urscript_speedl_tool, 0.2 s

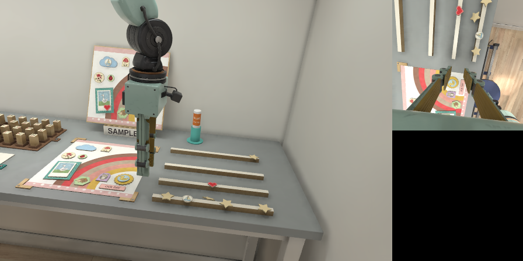R -111 386 648, -2 100 1, -9 1 -100, 42. Camera 464, 3 39 92, 100 -8 0

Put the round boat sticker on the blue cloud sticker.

speedl(in_tool([0.212, 0.098, 0.002, 0.00, 0.00, 0.00]), a=5)
rq_move(193)
